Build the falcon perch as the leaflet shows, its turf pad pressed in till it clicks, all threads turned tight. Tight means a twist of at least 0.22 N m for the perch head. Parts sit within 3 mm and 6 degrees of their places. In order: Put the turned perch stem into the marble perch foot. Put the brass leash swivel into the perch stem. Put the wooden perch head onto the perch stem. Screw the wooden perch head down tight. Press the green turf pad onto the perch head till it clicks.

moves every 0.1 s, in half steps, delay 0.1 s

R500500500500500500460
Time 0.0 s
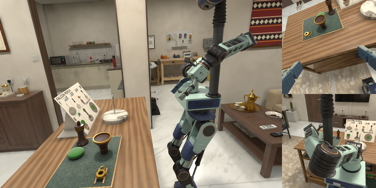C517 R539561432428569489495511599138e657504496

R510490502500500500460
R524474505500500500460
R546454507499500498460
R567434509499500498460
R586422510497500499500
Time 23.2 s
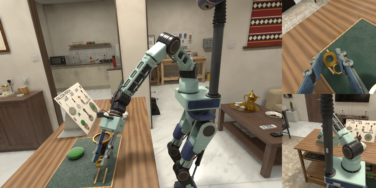C517 R449606382468572438411500546036e533497449

R498432583502492499500e508446544
R497442592499492498500e504452546
R498454594499492498500e498460546
R493460598500492500500e496466547
R494464600500492500500
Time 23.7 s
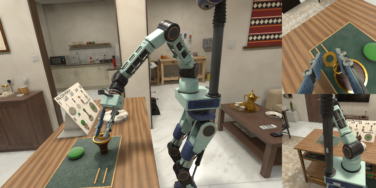C517 R449589404472572436408500540036e535483462

R495470602499492498500
R494472604499494498500
R494476604502494499500
R492476605502492499500
R492476605500492500500e483494537
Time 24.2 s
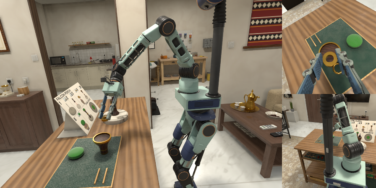C517 R446580435477572435406500533036e532475477

R492478605500494500500e482496534
R494480604499494498500e480498536
R492480605499494498500e477502538
R492482605500494500500
R493482603500494500500
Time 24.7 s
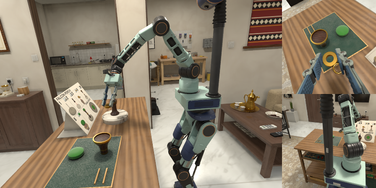C517 R444575461480572433404500529036e527475485

R494482606500494500500
R492484605500494500500
R491486603500494500500
R492488605500494500500e463524541
R492490605500494500500
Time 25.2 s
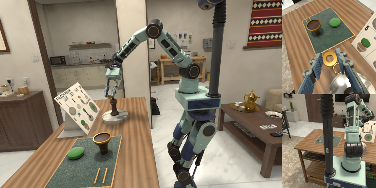C517 R442570489484572433403500523036e519478497

R493492598500496500500
R494496589500496500500
R495498567
R495500545500498500500
R498498520
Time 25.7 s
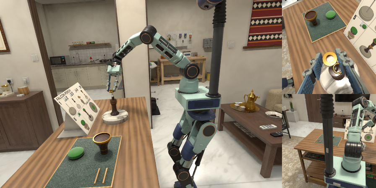C517 R440569515487572432402500518036e511484509

R500500506
hold
hold
R502516499501500502500
R504534498502500504500
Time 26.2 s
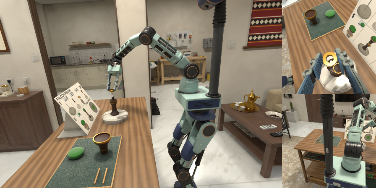C517 R440569517488572432402500518036e510485511

R504540498
R502536499
R500530500
R500526500
R501522502
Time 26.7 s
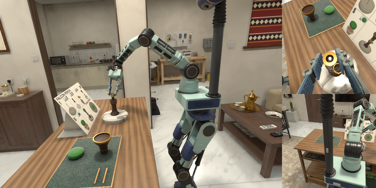C517 R440578517486572432402498518036e508488511

R501522502e489514494
R500522500e489514494
R499520498
R500510500
hold
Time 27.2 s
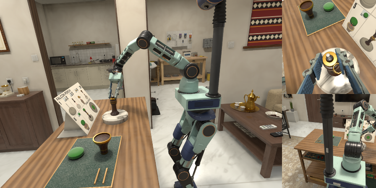C517 R440584517486572432402498518036e505491511

hold
R500500500502500499525
hold
R500500500500500500500
hold
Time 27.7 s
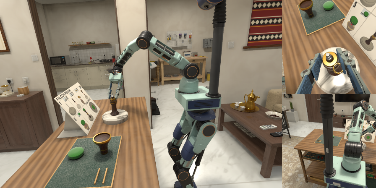C517 R440584517487573433402499518048e505491510

hold
hold
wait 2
R503484512
R505468522500502500540
R509464511498506501540
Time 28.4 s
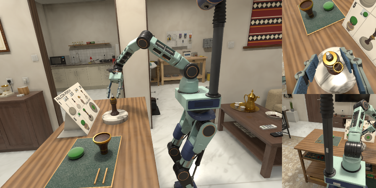C517 R440582519486573433402499518061e505491511

R513472484496512502540
R514488444496516500540
R516502413496516500535
R516512398498514501500
R516514398498514501500e542468446
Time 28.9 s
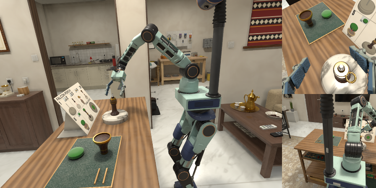C517 R444578507477570432405499531113e513482506

R516514398497514499500e539474449
R514514399497512499500e538476456
R516512398496512502500e540478460
R517514400496512502500
R515514401498512501500
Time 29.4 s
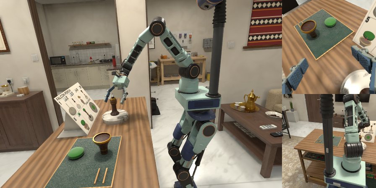C517 R449583476467568434410499544114e527473491

R513514397498512501500
R514514399498512501500
R512516400498512501500
R510518398496514502500e525502455
R509520401497514503500e520508450
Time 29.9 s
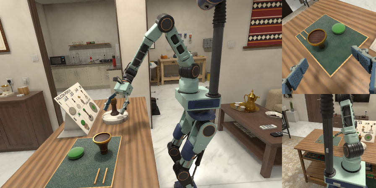C517 R453586451460566437415500553114e534471484

R504524405497514503500e516514450
R500524416498514501500e510518450
R495522437498510501500e505518459
R495516461499506503500
R496506480
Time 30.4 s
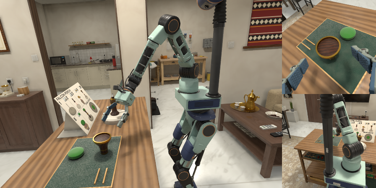C517 R453593429452565440422500563114e537475471

hold
R500500500
hold
R498502501
R490512491
R481524480498502501500
